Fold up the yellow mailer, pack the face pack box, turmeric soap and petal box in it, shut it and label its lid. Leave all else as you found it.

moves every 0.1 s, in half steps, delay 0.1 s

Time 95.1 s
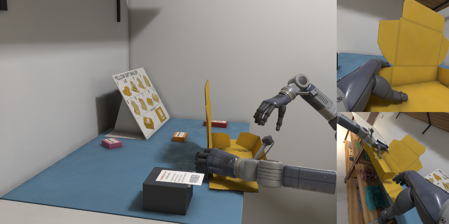C511 R600583596472594481422466448089t515495624i521599625m504599626r487600622l472599605e689595616 L534597525484551584588546489063t527498626i521426625m504413625r488415622l473413609e634591446

R442496504505532475500
R424492505507544467500e418434562
R418490504509550462500
R414488506509550462500 Lt464511493
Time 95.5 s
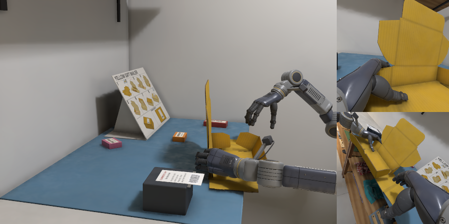C511 R588582597488599491406486469089t515495624i521599625m504599626r487600622l472599605e672582627 L534597525484551584588546489063t527498626i521426625m504413625r488415622l473413609e634590446

R412490506507550465500 Lt464513492
R406490509507550465500 Lt464514492
R402492510507546467500 Lt463516492
R409502511507530479500e417428469 Lt463516491
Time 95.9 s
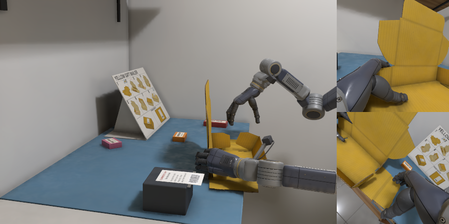C511 R569579599514599496401515506089t515495624i521599625m504599626r487600622l472599605e645563625 L534597525484551584588545489064t526499625i521426625m504413625r488415622l473413609e634590446

R421518511505514491500 Lt463518491
R439538513
R457554510
R479556507500500502500
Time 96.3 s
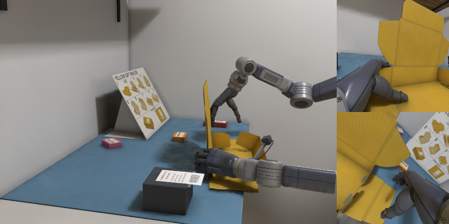C511 R554584601521598497404522517089t515495624i521599625m504599626r487600622l472599605e637557620 L533597525484551584589545489065t527500626i521427625m504413625r488415622l473413609e634590446

R494552503
R502548502
R506544501
R510530501500502500500
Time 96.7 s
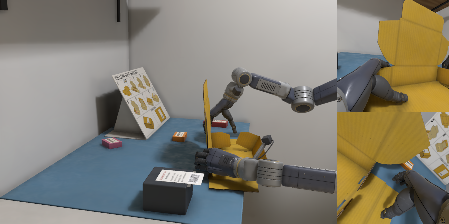C511 R553595601521598497404521517089t515495624i521599625m504599626r487600622l472599605e640563619 L534597525484551584589545489065t527500625i521427625m504413625r488415622l473413609e634590446

R516518498
R520510497500504500500
R522504497500506500500
R526504496500506500500m500500499
